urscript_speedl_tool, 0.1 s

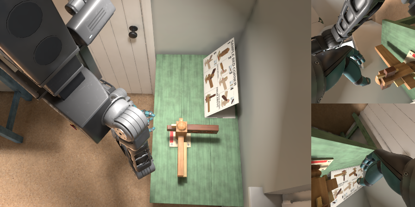R -94 1558 533, 98 -5 18, -11 65 75, 35, tips 15 22 125, 24 72 125, 6 72 125, -10 40 66. L -75 1386 443, 93 36 -4, 4 0 100, 56, tips 15 -11 124, 24 -82 125, 7 -82 125, -10 -40 66. Base. Camera 2442, -4 93 37, 100 4 0

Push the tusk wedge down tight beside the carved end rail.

halt
